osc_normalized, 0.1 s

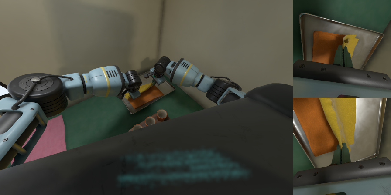R 589 -220 76, 28 10 -95, 90 32 30, 2. L 525 -38 76, 29 10 -95, 90 31 31, 2. Base. Camera 115 -21 608, 56 -17 -81, -29 -96 0

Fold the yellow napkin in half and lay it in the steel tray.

[-0.028, -0.008, -0.029, 0.004, -0.010, 0.007, 1.00, -0.031, -0.012, -0.022, 0.000, 0.000, 0.000, 0.97, 0.000, 0.000, 0.000]
